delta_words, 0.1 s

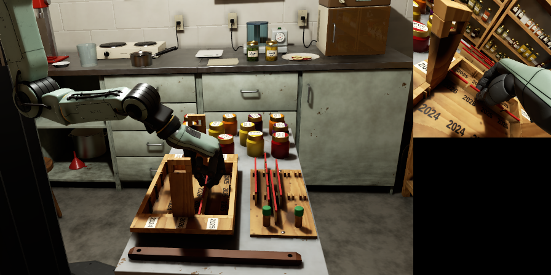R -24 478 871, 7 100 1, 100 -7 -5, 0, tips 19 47 149, 31 66 150, 7 64 150, -14 51 67. Base. Camera 531, -2 38 92, 100 5 0

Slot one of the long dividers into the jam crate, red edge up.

R right 0 open 1t500499500i500501500m500501500r500500500 B500500500
